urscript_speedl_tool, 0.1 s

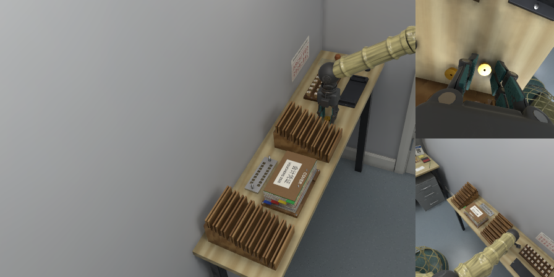R 302 1295 1362, 0 100 0, 86 0 -51, 38. Base. Camera 1317, -12 70 71, 99 17 0

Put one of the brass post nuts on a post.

speedl(in_tool([-0.003, 0.000, 0.003, 0.00, 0.00, 0.00]), a=5)
rq_move(169)
set_base([0.000, 0.000, 0.00])
